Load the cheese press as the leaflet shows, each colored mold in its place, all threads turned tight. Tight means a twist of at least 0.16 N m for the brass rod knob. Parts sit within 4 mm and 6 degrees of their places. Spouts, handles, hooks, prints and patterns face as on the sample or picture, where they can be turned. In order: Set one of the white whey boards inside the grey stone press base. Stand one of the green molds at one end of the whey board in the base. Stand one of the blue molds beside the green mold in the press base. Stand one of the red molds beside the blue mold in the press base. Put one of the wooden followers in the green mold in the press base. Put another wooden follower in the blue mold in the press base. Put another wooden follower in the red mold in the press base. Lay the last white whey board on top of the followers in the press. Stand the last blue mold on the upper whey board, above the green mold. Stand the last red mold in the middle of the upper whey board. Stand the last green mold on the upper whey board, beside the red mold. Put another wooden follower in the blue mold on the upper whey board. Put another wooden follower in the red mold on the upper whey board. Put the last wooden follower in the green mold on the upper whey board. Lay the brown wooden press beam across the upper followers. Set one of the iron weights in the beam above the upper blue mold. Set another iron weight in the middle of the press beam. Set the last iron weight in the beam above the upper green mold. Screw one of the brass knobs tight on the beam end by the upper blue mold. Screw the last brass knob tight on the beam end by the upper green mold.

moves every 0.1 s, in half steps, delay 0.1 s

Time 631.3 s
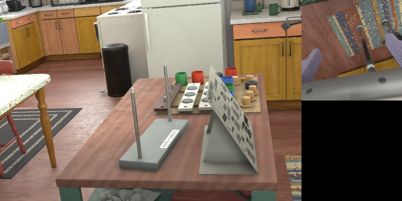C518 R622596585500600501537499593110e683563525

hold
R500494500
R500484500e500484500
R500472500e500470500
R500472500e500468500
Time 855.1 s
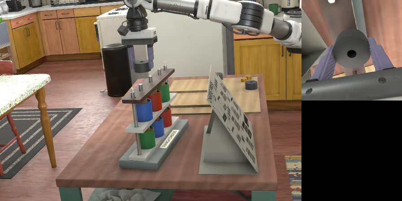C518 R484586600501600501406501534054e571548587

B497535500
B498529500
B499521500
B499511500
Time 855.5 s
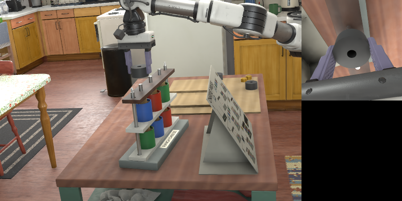C518 R483586586501600501406501534054e569548573

hold
hold
hold
hold
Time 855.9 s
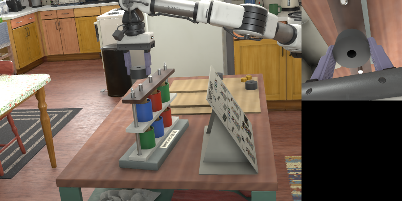C518 R483586583501600501406500534054e569548570

hold
hold
hold
hold
R500504500
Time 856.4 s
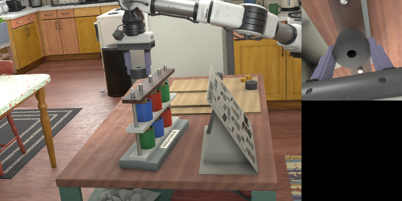C518 R482586583501600501406501534054e569548570

R499512498
R499518498
R499516498
R500508500
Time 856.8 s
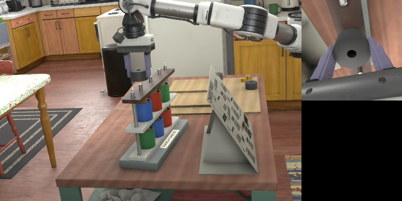C518 R482588583501600501406500534054e569549569

hold
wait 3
R501498502
R501502504
R504504505
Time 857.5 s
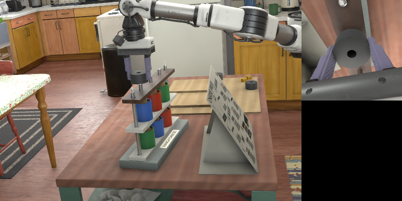C518 R482590583501600501406500534054e569550569

R503506503
R502506501
R500506500
R500506500
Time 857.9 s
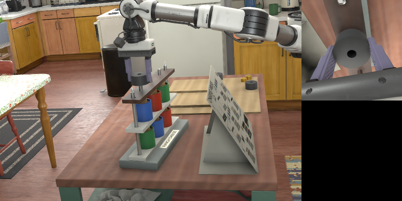C518 R482592584501600501406500534054e569551568

R500508500
R502508499
R502506499
R500506500
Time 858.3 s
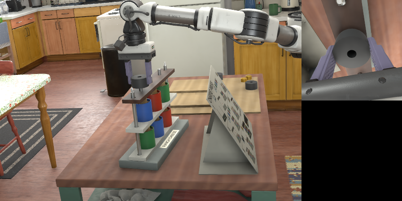C518 R482594584501600501406501534054e569552568

R500508500
R500508500
R502506499
R502506499
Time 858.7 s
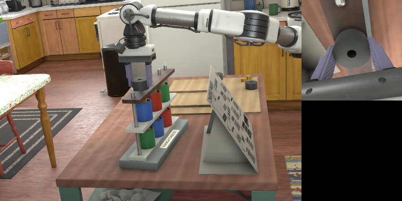C518 R482596584501600501406500534054e569553567

R502506499
R500504500
hold
hold
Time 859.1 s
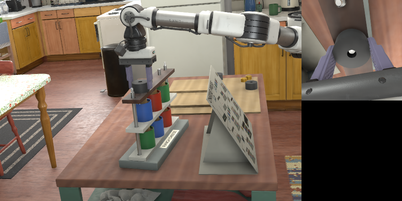C518 R483598584501600501406500534054e570553566

R501502502500500500521
hold
hold
R500502500
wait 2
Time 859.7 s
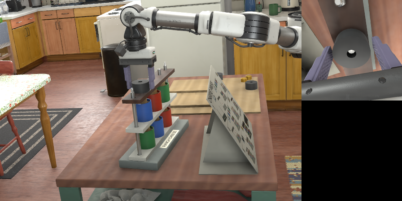C518 R483598584501600501406500534074e570553566

hold
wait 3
R500494500
R500482500
R504466505
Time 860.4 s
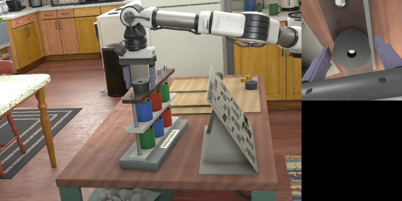C518 R483597584501600501406500534075e570553566

R512452515
R528448536
R550456561
R567470586
